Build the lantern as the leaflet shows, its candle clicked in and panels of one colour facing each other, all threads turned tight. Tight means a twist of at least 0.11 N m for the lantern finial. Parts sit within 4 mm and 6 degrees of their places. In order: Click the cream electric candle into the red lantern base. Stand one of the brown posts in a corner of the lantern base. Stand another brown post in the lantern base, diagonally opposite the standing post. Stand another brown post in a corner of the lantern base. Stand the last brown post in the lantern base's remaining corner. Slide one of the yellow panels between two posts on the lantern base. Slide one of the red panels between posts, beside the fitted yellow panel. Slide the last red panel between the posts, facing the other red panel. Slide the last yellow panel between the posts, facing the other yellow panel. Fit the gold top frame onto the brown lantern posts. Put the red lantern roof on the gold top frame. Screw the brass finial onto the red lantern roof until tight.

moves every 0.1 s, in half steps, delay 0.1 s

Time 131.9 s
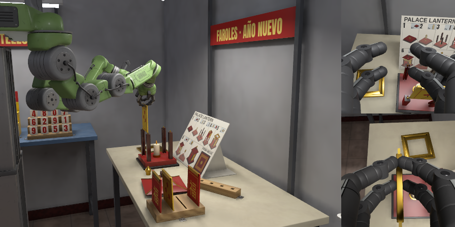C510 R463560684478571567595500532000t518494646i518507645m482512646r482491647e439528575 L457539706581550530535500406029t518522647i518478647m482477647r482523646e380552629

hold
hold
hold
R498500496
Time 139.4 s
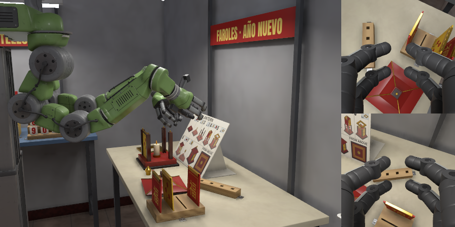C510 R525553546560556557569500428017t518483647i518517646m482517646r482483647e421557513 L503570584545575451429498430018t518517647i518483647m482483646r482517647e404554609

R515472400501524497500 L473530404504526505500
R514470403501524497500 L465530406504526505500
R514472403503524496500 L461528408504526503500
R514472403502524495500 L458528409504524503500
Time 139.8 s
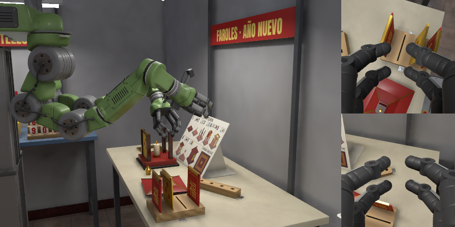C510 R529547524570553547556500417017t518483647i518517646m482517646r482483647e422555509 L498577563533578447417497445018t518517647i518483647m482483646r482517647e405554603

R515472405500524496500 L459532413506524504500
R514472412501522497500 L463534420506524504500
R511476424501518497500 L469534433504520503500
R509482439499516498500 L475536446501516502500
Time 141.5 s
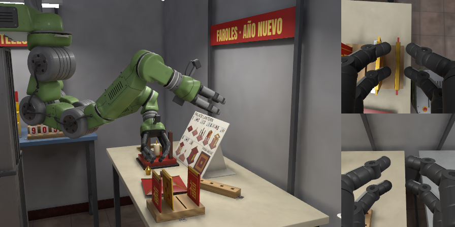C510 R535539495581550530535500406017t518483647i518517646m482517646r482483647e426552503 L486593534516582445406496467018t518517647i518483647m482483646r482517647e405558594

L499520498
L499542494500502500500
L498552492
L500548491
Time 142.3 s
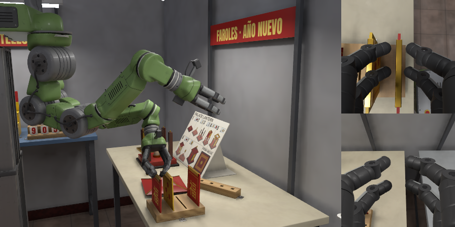C510 R535539495581550530535500406017t518483647i518517646m482517646r482483647e426552503 L487606532516582445405496468018t518517647i518483647m482483646r482517647e405562593

hold
Lt500497500i500503500m500502500r500497500
Lt500495500i500505500m500504500r500494500
Lt500495500
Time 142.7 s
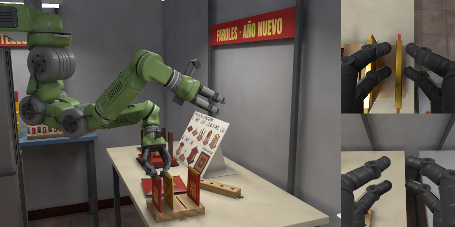C510 R535539495581550530535500406017t518483647i518517646m482517646r482483647e426552503 L487607531516582445405497468015t518516647i518484647m482484646r482516647e405562593

Lt500495500i500505500m500504500r500494500
Lt500495500i500505500m500504500r500494500
Lt500495500i500505500m500504500r500494500
Lt500495500i500505500m500499500r500499499
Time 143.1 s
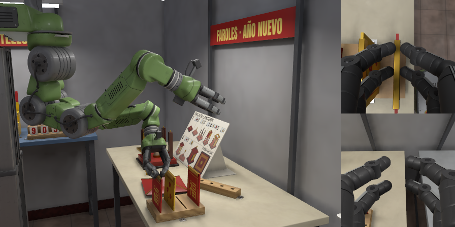C510 R535539495581550530535500406017t518483647i518517646m482517646r482483647e426552503 L487607531516582445405496468003t518509647i518490647m482487647r482510648e405562593

Lt500496500i500505500
L498498501t500496498i500507497m500509497r500489496
L498490501t500489493i500517490m500521491r500478490
L498482501t500495497i500509495m500512496r500487495
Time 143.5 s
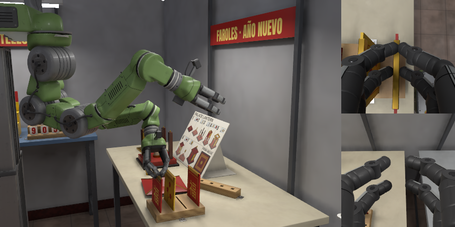C510 R535539495581550530535500406017t518483647i518517646m482517646r482483647e426552503 L487607531516582445405496468000t518506647i518494647m482487647r482508647e405562593

L498472501t500499499i500502499m500506498r500493498
L499466503i500502499
L499462503i500502499r500493497
L498466501r500493497
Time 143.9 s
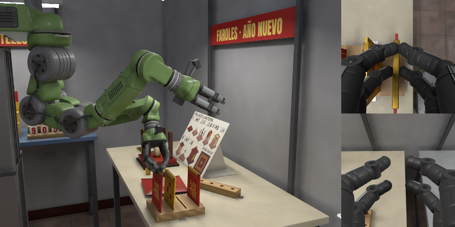C510 R535539495581550530535500406017t518483647i518517646m482517646r482483647e426552503 L487601532516582445405496468000t518507646i518493646m482487647r482508648e406560593

L498478501
hold
L496496502
hold
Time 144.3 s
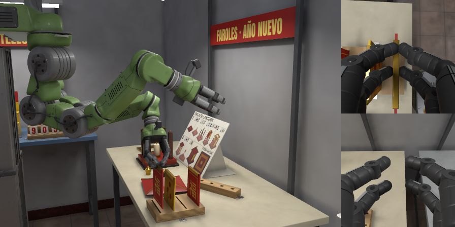C510 R535539495581550530535500406017t518483647i518517646m482517646r482483647e426552503 L488597531516582445405496468000t518507646i518493646m482487647r482508647e406559593

hold
hold
hold
hold
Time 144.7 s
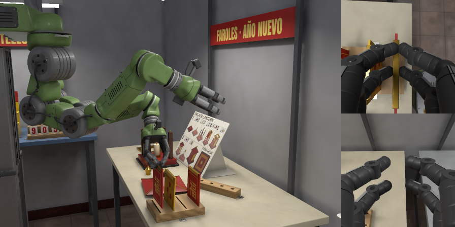C510 R535539495581550530535500406017t518483647i518517646m482517646r482483647e426552503 L487597532516582445405496468000t518507646i518493646m482487647r482508647e406559593

hold
hold
L498474501
L498446501
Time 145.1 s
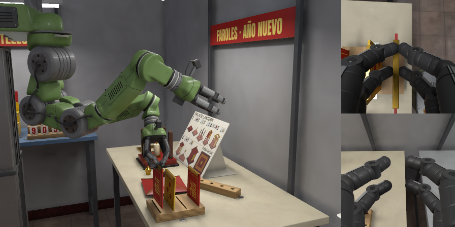C510 R535539495581550530535500406017t518483647i518517646m482517646r482483647e426552503 L487597532516582445405496468000t518507646i518493646m482487647r482508648e406559593

L498420501
L496408502
L496396506500496500500
L497394512500492500500
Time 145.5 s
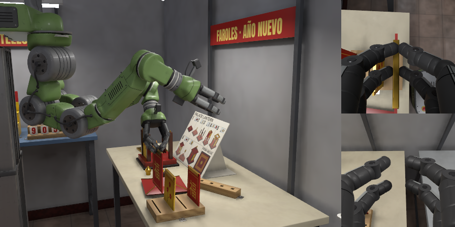C510 R535539495581550530535500406017t518483647i518517646m482517646r482483647e426552503 L487580532516582445406497467000t518507646i518493646m482487647r482508648e408553592

L496398530500482500500
L495408551500474500500
L495430575500468500500
L494452591500468500500
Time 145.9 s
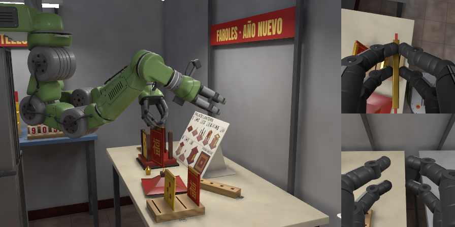C510 R535539495581550530535500406017t518483647i518517646m482517646r482483647e426552503 L488559539525581448412497453000t518507646i518493646m482487647r482508648e407544593

L495474604500468500500
L497490607503468501500
L497500607503466501500
L497502607502466499500
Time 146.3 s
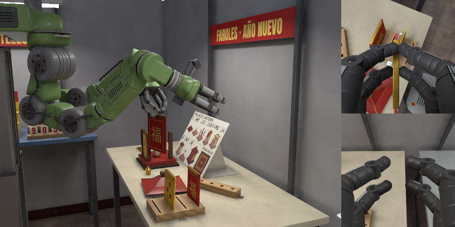C510 R535539495581550530535500406017t518483647i518517646m482517646r482483647e426552503 L487554561536582455425497434000t518507646i518493646m482487647r482508648e401543600

L496502610502468499500
L496500610502468499500
L495500608502466499500
L495498608503466501500
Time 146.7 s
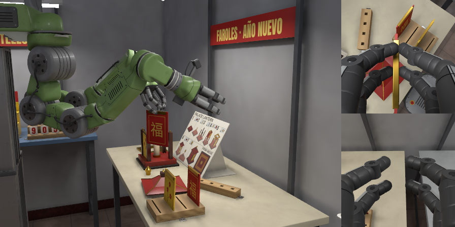C510 R535539495581550530535500406017t518483647i518517646m482517646r482483647e426552503 L487554584547581466443498418000t518507646i518493646m482487647r482508647e396548606

L495496608501468502500
L497494607500468500500
L497492607502466499500
L497488607504466498500
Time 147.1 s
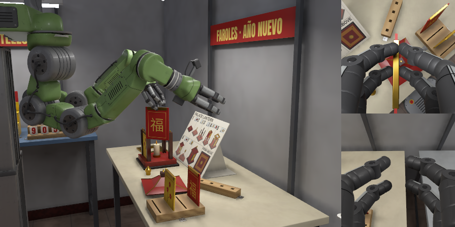C510 R535539495581550530535500406017t518483647i518517646m482517646r482483647e426552503 L487554608553582478465497406000t518507646i518493646m482487647r482508647e393549610

L496486605503468501500
L498486605503468501500
L498488605502466499500
L497490607502466499500
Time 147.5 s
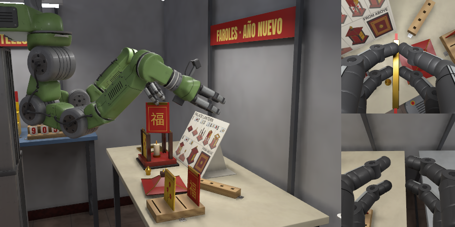C510 R535539495581550530535500406017t518483647i518517646m482517646r482483647e426552503 L487551631557582492488499401000t518507646i518493646m482487647r482508647e394548615

L497492607502466499500
L498494605502468499500
L499500602502468499500
L496506597503470501500
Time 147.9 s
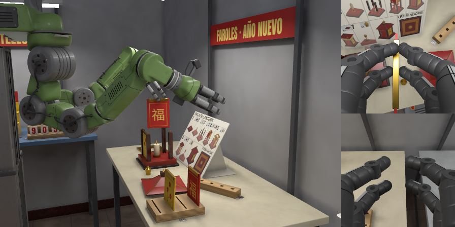C510 R535539495581550530535500406017t518483647i518517646m482517646r482483647e426552503 L487550654557582506512499401000t518507646i518493646m482487647r482508647e397545620

L497514583503474501500
L498522567502480499500
L498528543502488499500
L497532521
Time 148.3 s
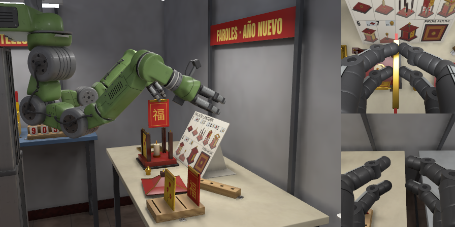C510 R535539495581550530535500406017t518483647i518517646m482517646r482483647e426552503 L487554671555582516529499404000t518507646i518493646m482487647r482508648e399545626

L499520507
L498506501
hold
Re515522493 Le522542514
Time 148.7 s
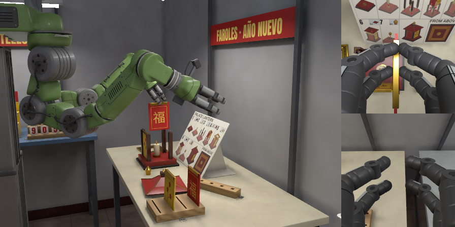C510 R535539495581550530535500406017t518483647i518517646m482517646r482483647e426552503 L487557673555582517529500404000t518507646i518493646m482487647r482508648e399547626

Le522542514
hold
hold
hold
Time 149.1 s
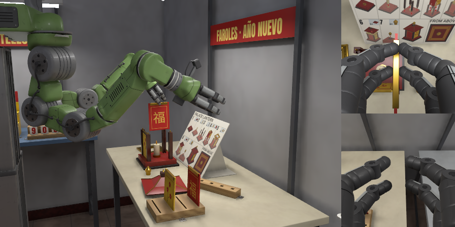C510 R535539495581550530535500406017t518483647i518517646m482517646r482483647e428554502 L487557672555582517529500404000t518507646i518493646m482487647r482508648e399547626

hold
Le522542514
Le522540514
L497498499
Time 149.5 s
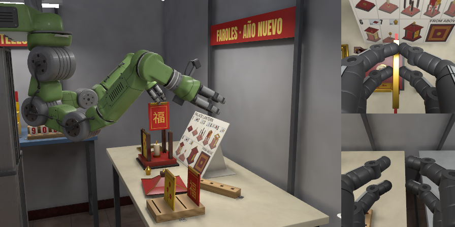C510 R535539495581550530535500406017t518483647i518517646m482517646r482483647e428554502 L487557673555582517529500404000t518507646i518493646m482487647r482508648e399547626

Le522542514
Le522542514
Le522542514
hold
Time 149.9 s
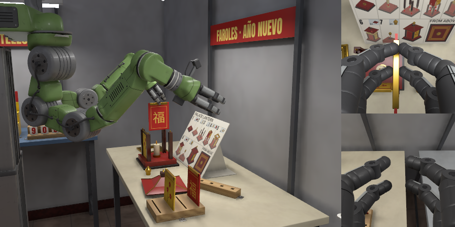C510 R535539495581550530535500406017t518483647i518517646m482517646r482483647e428554502 L487557672555582517529500404000t518507646i518493646m482487647r482508648e398547626

hold
hold
L497506499
L497512499
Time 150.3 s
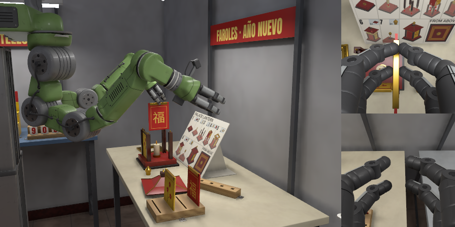C510 R535539495581550530535500406017t518483647i518517646m482517646r482483647e428554502 L487557672555582517529500404000t518507646i518493646m482487647r482508648e398547626

Re502498499 L497512499e503518501
L497510499
L497508499
L497504499
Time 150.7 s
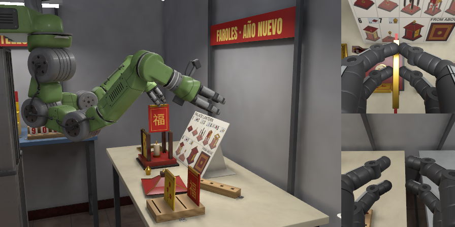C510 R535539495581550530535500406017t518483647i518517646m482517646r482483647e428554502 L487560672555582517530500404000t518507646i518493646m482487647r482508648e398550626

L497502499
hold
hold
hold
